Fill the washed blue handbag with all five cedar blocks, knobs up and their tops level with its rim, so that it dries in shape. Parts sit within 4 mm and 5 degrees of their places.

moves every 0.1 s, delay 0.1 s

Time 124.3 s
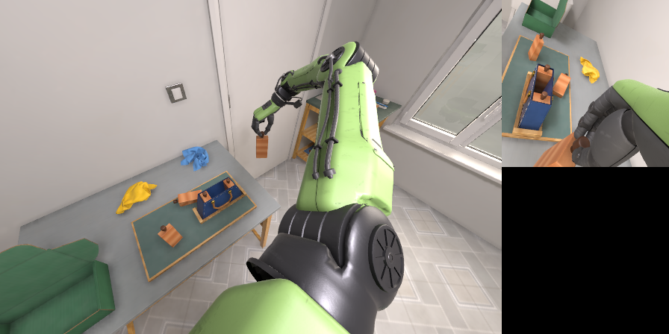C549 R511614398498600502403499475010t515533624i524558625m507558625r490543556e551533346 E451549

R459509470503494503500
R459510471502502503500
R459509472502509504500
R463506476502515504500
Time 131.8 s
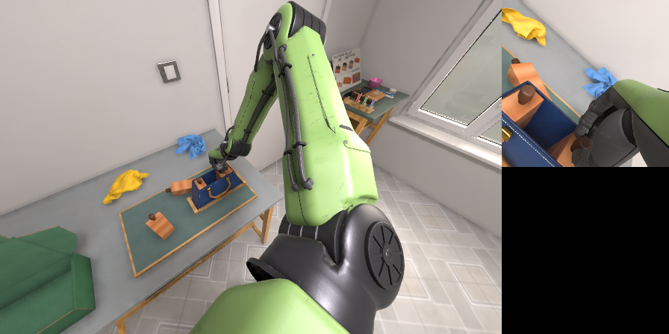C549 R470633365499600504427497568015t515531624i524562625m506560625r490543556e521521345 E451549

Rt500491500i500510500m500511500r500499505
Rr500499505
Rr500499505
Rr500499505
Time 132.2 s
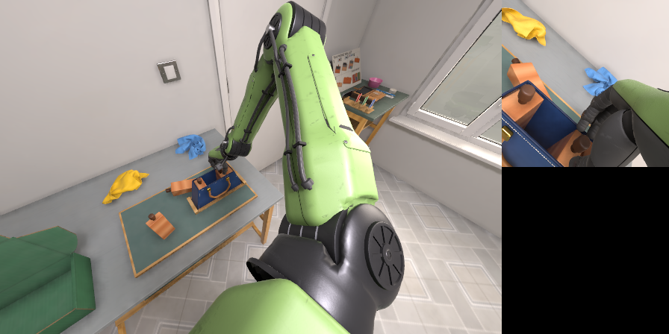C549 R470633365499600504427497568035t515522624i524572625m506572625r490542561e521521345 E451549

Rr500499504
hold
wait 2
R500499500
R500498500
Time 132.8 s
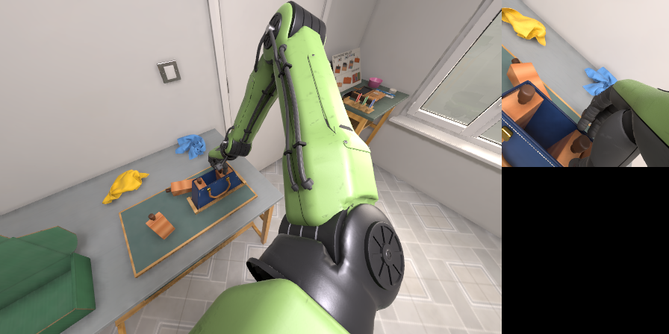C549 R470633365499600504427497568036t515521624i524572625m506572625r490540566e521520345 E451549

R500496500501500501500
R500492500501500502500
R500488500501499503500
R501485499502499504500
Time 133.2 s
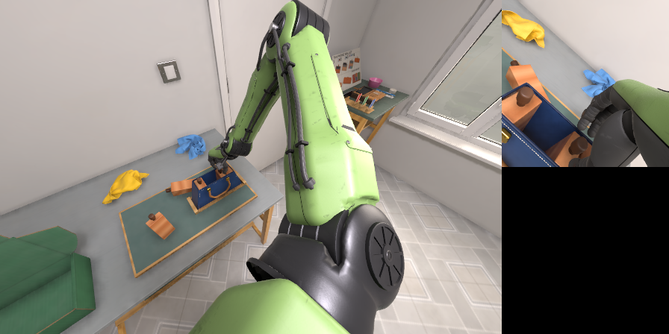C549 R470631366497600505427494568036t515521624i524572625m506572625r490540566e525520345 E451549

R500481495502493503500
R498477490502485502500
R495476483502480502500
R493477476501478502500
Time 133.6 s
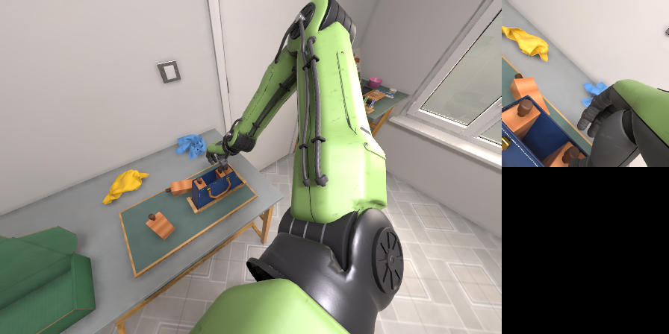C549 R469623363492599507418489556036t515521624i524572625m506572625r490540566e538518343 E451549

R490480470499478501500
R489482468498478499500
R490485470498480494500
R491489474497482490500
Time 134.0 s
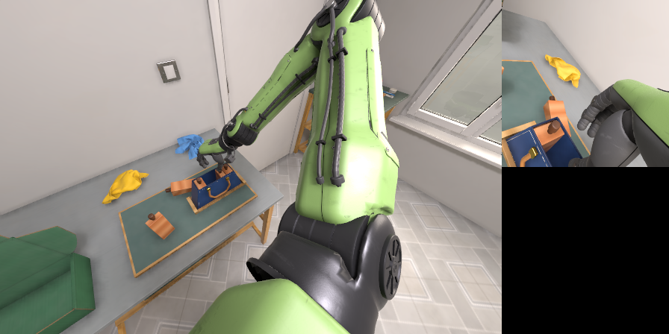C549 R464614349492600503403492525036t515521624i524572625m506572625r490540566e539512340 E451549

R494494483498488491500
R497498493
hold
hold
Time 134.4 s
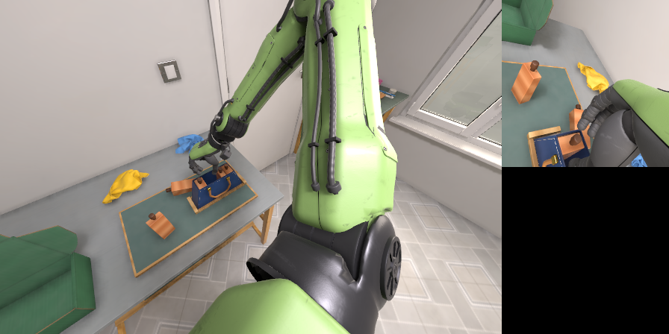C549 R463612345500600501401500514036t515521624i524572625m506572625r490540566e532506338 E451549

hold
hold
hold
hold
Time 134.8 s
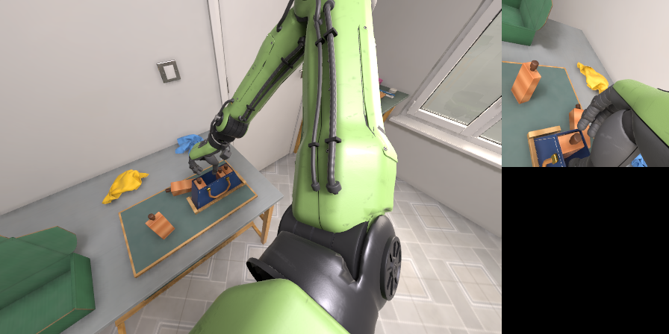C549 R463612345500600501401500515036t515521624i524572625m506572625r490540566e532506338 E451549

hold
B500500502
B500500511
B500500526
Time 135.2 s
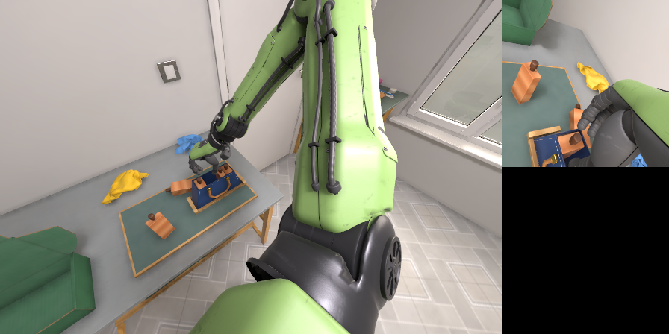C549 R463612345500600501401500515036t515521624i524572625m506572625r490540566e531506338 E451549

R499499499 B500500543
B500500557
B500500566
B500500571
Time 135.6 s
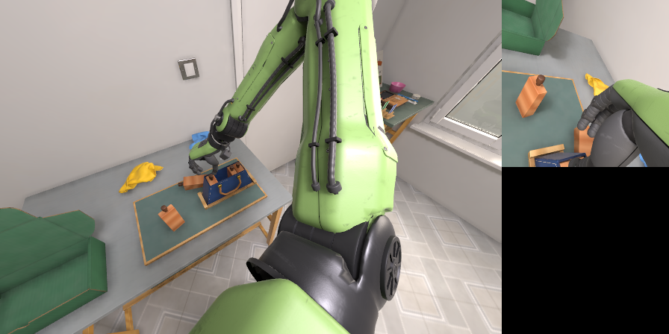C549 R463612344500600501401500515036t515521624i524572625m506572625r490540566e529506338 E451549

B500500572
B500500569
B500500561
B500500549
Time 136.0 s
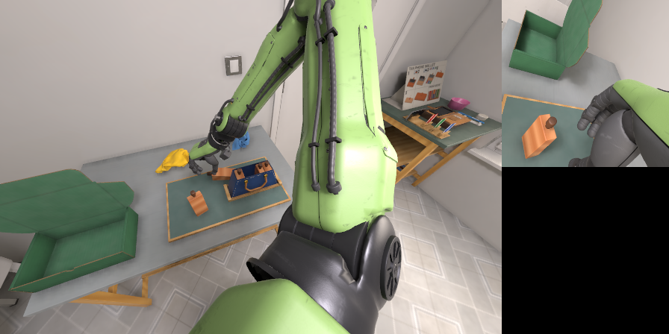C549 R463612344500600501401500515036t515521624i524572625m506572625r490540566e530506338 E451549

B500500535
B500500519
hold
R501500500
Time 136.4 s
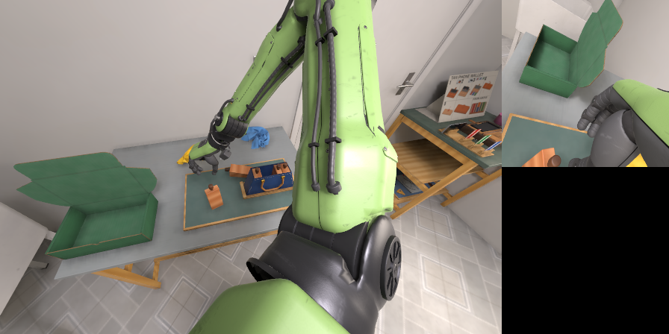C549 R463612344500600501401500515036t515521624i524572625m506572625r490540566e532506338 E451549

hold
hold
R500500500
hold
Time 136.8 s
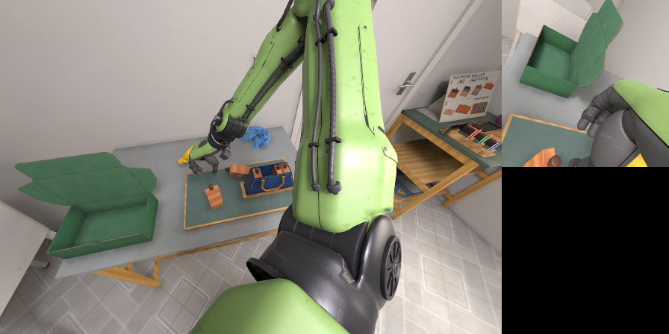C549 R463612345500600501401500515036t515521624i524572625m506572625r490540566e532506338 E451549

hold
R500501500
R500505500e500505500
R500513500e500513500
R499521500e499520500
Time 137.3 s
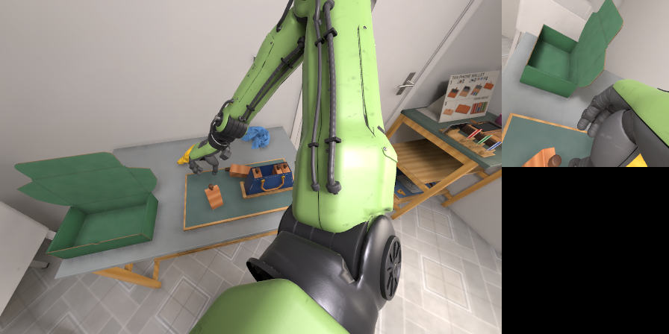C549 R463612345500600501401500515036t515521624i524572625m506572625r490540566e532507338 E451549

R499526500e498523501
R499528500e498525501
R499527499e499524501
R498524499e500523500
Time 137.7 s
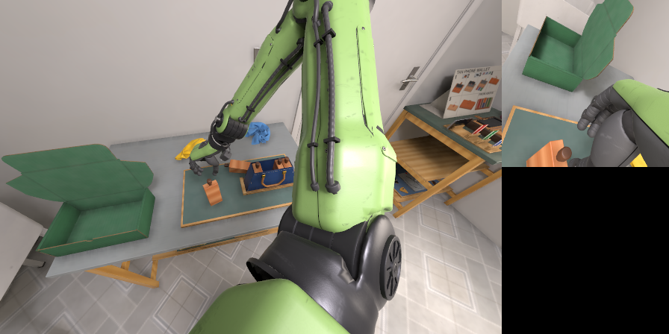C549 R464613345501600501401500515036t515521624i524572625m506572625r490540566e532508338 E451549

R498523500e500522500
R498520500e501521499
R498513500e502516498
hold
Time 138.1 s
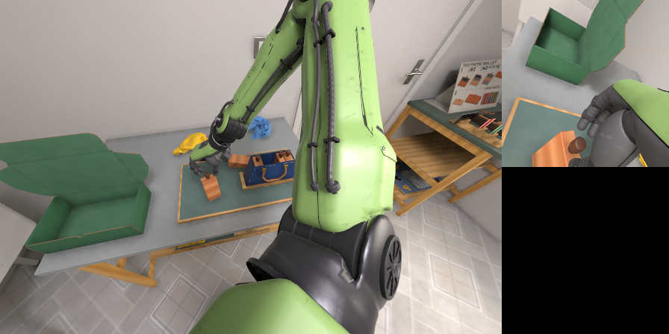C549 R463612345500600501401500515036t515521624i524572625m506572625r490540566e532507338 E451549

hold
hold
hold
hold
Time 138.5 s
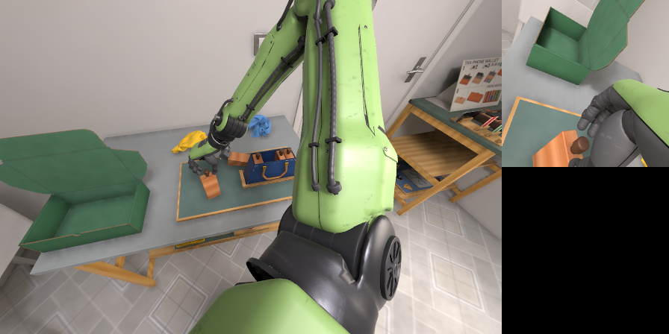C549 R463612345500600501401500515036t515521624i524572625m506572625r490540566e532506338 E451549

Rt500505500i500496500m500495500
hold
Ri500496500m500495500
Rt500504500i500496500m500495500
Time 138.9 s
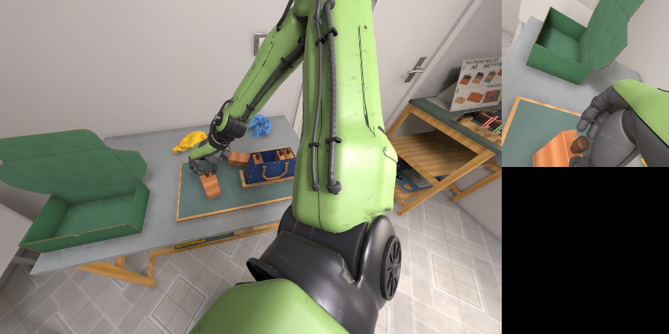C549 R463612345500600501401500515028t515525624i524569625m506568625r490540566e532506338 E451549

Rt500504500i500496500m500495500
Rt500504500i500496500m500495500
Rt500504500i500496500m500495500
Rt500504500i500496500m500495500
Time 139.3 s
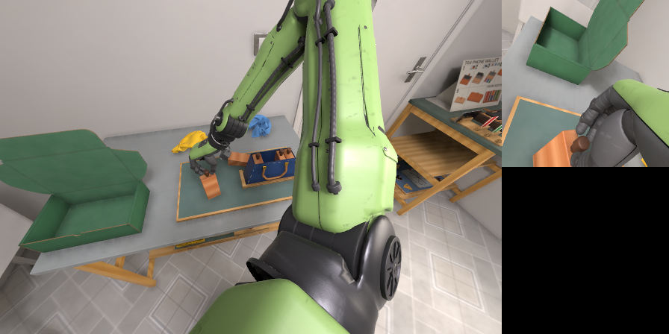C549 R463612345500600501401500515018t515530624i524564625m506562625r490540566e532506338 E451549

Rt500504500i500495500m500495500
Rt500504500i500495500m500495500
Rt500499500i500495500m500500499
Rt500503499i499499500m500498499
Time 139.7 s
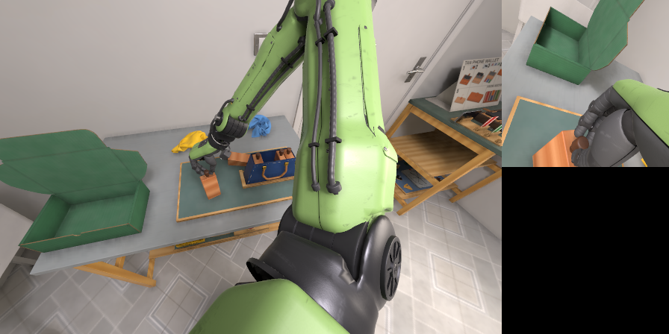C549 R463612345500600501401500515012t515532625i524559626m506557626r490540566e532506338 E451549

Rt501510497i499497499m500496498r500500498
Rt501514496i499496498m500495498r500500497
Rt501512497
Ri499494498m500495498r500500497
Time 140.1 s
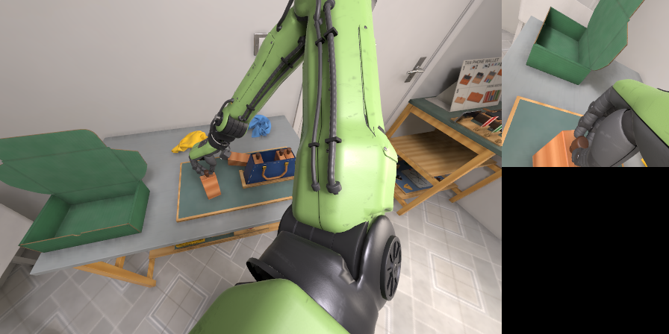C549 R463612345500600501401500515009t516534624i524560626m506556625r490540564e532506338 E451549

Rt500511497i498493498r500500497
hold
Rm500494498r500500497
Rt501512496
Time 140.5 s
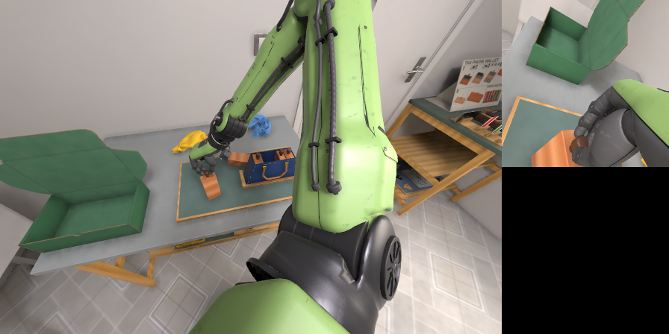C549 R463612345500600501401500515009t515534624i524560626m506556625r490540560e532506338 E451549

Rt501513496r500501497
Ri499492497
R500496500r500501498e500495500
R500489500t501514495r500501499e500489500
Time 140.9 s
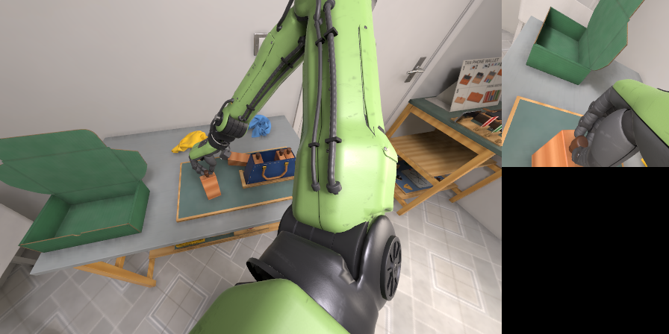C549 R463612345500600501401500515009t516534624i524559626m507556625r490541557e532506338 E451549

R500482500m499494497r500501499e500482500
R500476499e501478499
R500471499t501515495i498491497r500501499e502475499
R501471500e502475498
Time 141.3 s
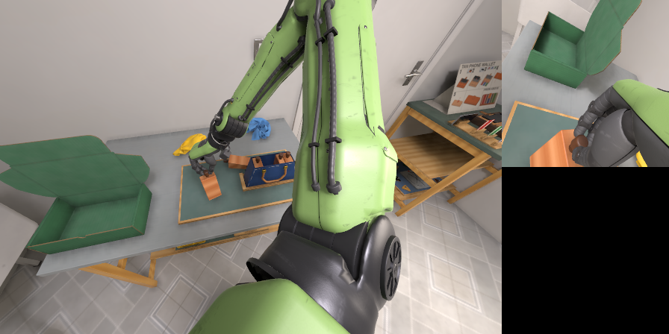C549 R463611344500600501401500515008t516535624i524560626m506555625r490543556e532504337 E451549

R501474500i498490497e501477500
R502475500e500477500
R502476500e500477500
R502476500e500477500
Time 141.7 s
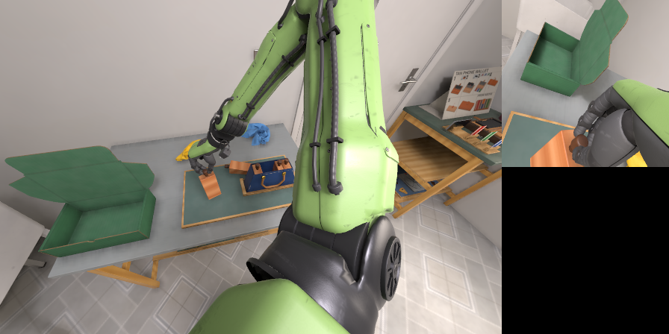C549 R463610344499600500401499514008t516535624i525560626m506555625r490543555e532504337 E451549

R502475500e500477500
R502475500e500477500
R502475500e500477500
R502476500e500477500
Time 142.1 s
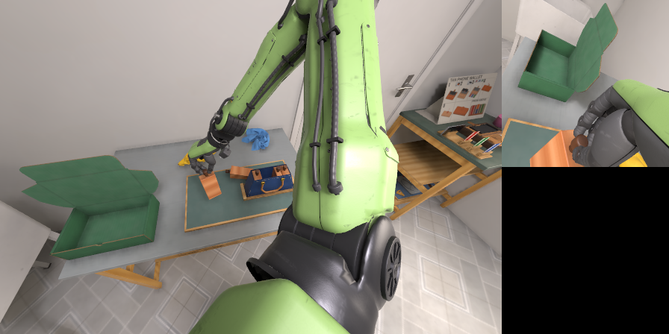C549 R463610345499600500401499514008t516535624i525560626m506555625r490543555e532504337 E451549

R502477500e499477500
R502480499e499478501
R501485499t501514496i497489496m500496498e498483501
R501491500e499491501
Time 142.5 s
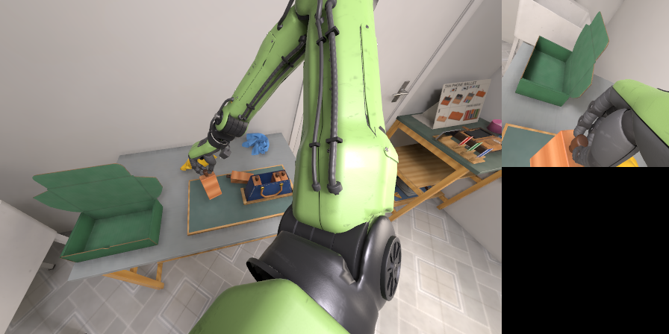C549 R463612344500600501401500514008t516535624i525560626m506555625r490543555e532505338 E451549

R500497500e500497500
hold
hold
hold
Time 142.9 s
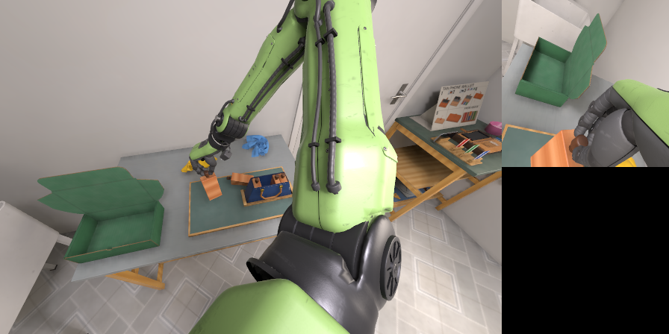C549 R463612344500600501401500515008t516535624i524560626m506555625r490543555e532506338 E451549

hold
B500500494
B500500479
B500500462
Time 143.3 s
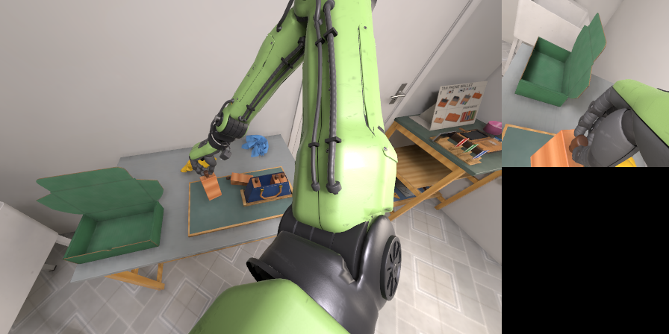C549 R463612344500600501401500515008t516535624i524560626m506555625r490543555e531506338 E451549

R501500500 B500500454
B500500460
B500500477
hold
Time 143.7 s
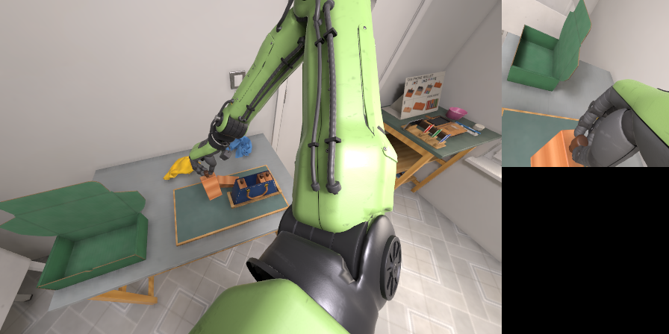C549 R463612344500600501401500515008t516535624i524560626m506555625r490543555e531506338 E451549

hold
hold
R500499500
hold
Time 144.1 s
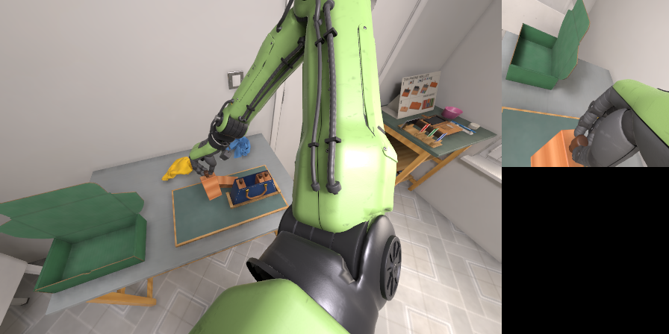C549 R463612344500600501401500515008t516535624i524560626m506555625r490543555e532506338 E451549

Rt500514495i498488495m500497499
hold
hold
hold
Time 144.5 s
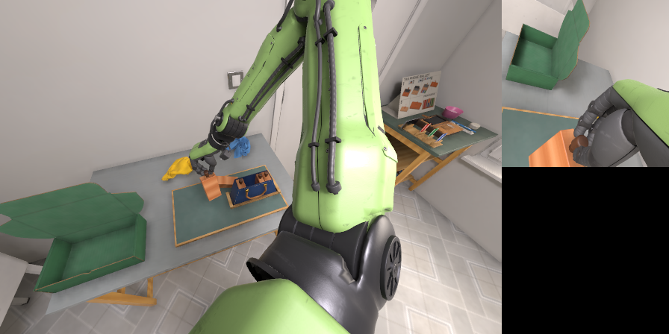C549 R463612345500600501401500515007t514535624i525559625m506555625r490543555e532506338 E451549

hold
R503499505499492500500
R506499510498484499500
R509498513498481500500
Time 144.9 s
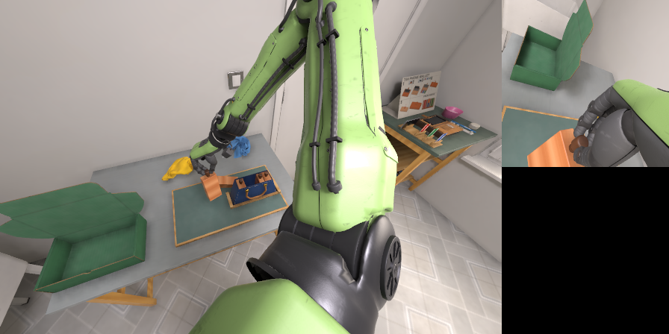C549 R464612347500600499400500504007t514535624i525559625m506555625r490543555e535508339 E451549

R510498512498481500500
R512498511498481501500t503514495
R513498510498481501500
R515498510498481500500
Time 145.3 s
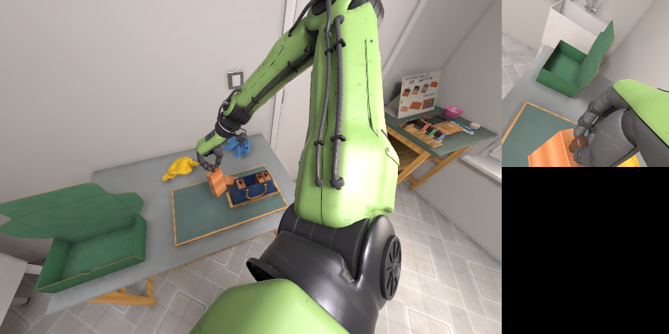C549 R469611351499600497403499476007t514535624i525559625m506555625r490543555e539513340 E451549

R516498511498480500500
R517497511497480500500
R518497511497481501500
R519496512497481501500
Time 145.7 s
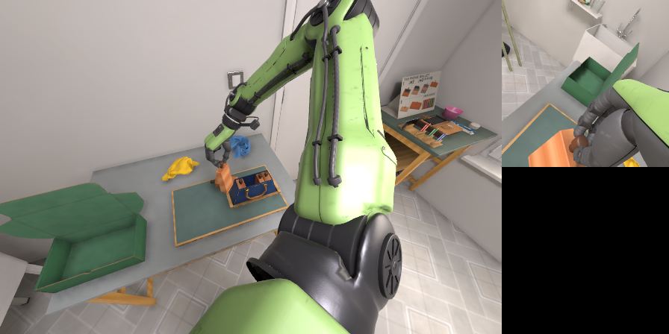C549 R476610356500600493414496450007t514535624i525559625m506555625r490543555e539516342 E451549

R520496512497481501500
R520495513497481500500
R521495514497481501500t504514496
R521496515497481501500
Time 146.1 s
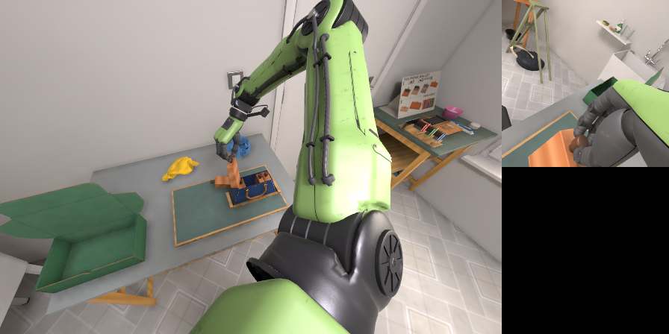C549 R485608361500599489431492428007t514535624i525559625m506555625r490543555e536519344 E451549

R522496516497481501500
R522496517496480501500
R521497517496481501500
R516498514497486500500
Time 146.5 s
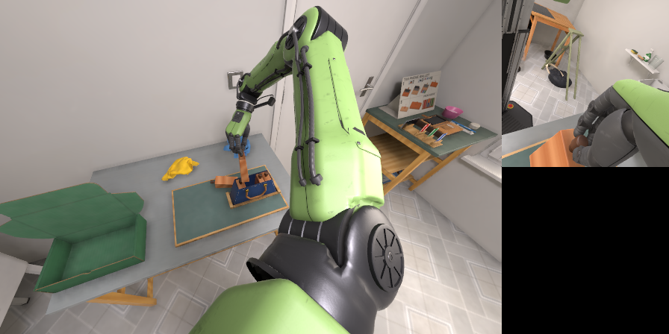C549 R495607368502599484453487413008t515535624i525559625m506555625r490543555e529524347 E451549

R510498510498491500500
R505498505499495500500
hold
hold
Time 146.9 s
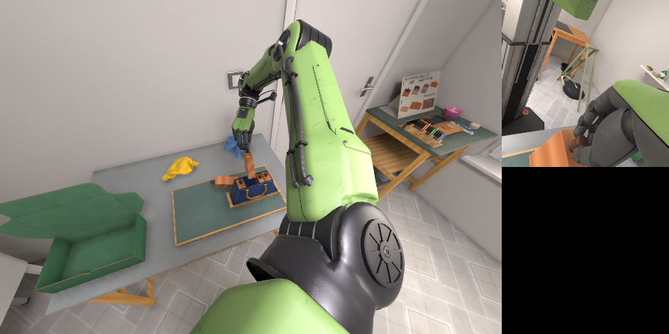C549 R498606371503598482461485409008t515535624i525559625m506555625r490543555e526527348 E451549

hold
R499502500
R499509500e500509500
R500517500e500518500
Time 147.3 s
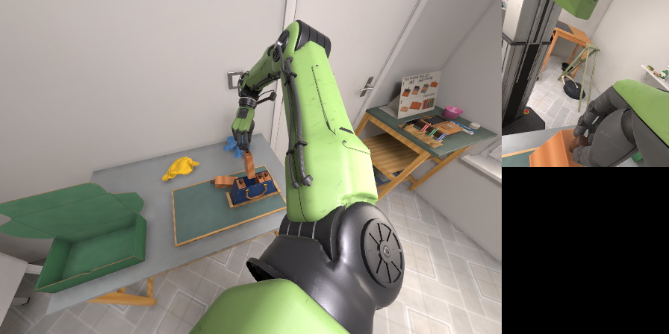C549 R498607371503598483461485409008t515535624i525559625m506555625r490543555e526527348 E451549

R500523500e500523500
R500525500e500523500
R499524500e500523500
R499519500e500521500
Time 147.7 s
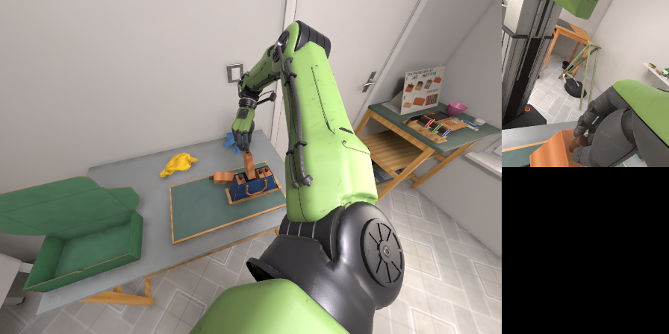C549 R498607371503598483461485409008t515535624i525559625m506555625r490543555e526527348 E451549

R499510500e500513500
hold
Rt504515495i497488496
hold
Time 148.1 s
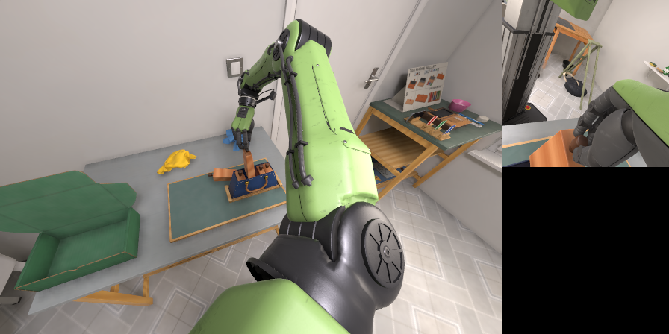C549 R497606371503598483461485409008t515535624i525560625m506555625r490543555e526526348 E451549

hold
hold
R499500501501497501500
R498500502501494502500
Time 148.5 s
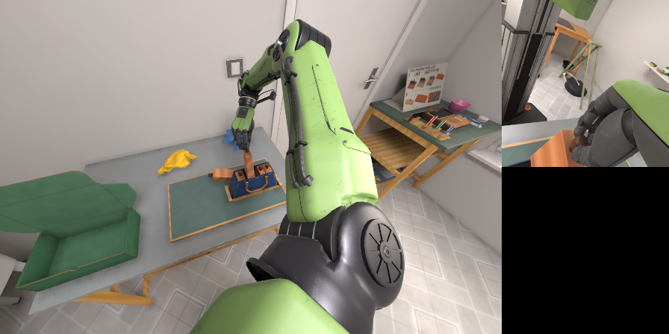C549 R497606371503598483462485409008t516535624i524560626m506555625r490543555e526526348 E451549

R497499503502495502500
R497500502502498501500
R498501501
R499503499501500500500
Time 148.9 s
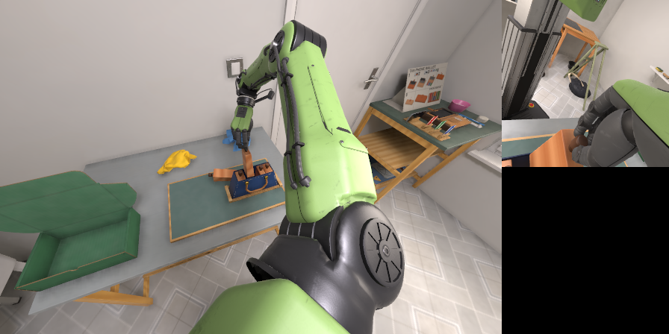C549 R496606372501599485467486407008t516535624i524560626m506555625r490543555e524527348 E451549

R500504498t503514495i497487495m501498499
R500505497
R502505493498500500500
R504506490496500499500
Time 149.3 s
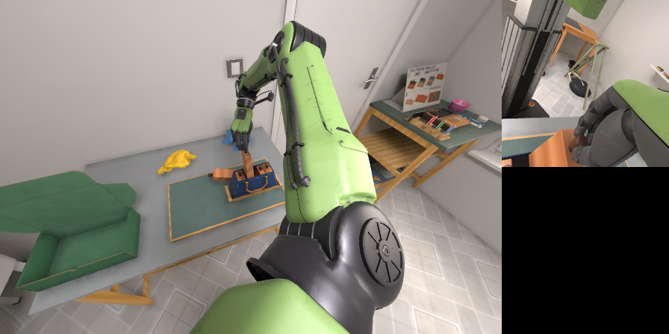C549 R497609370502599483467485407008t516535624i524560626m506555625r490543555e524527348 E451549

R504506491
R502507494
R500510496501500501500
R500513496
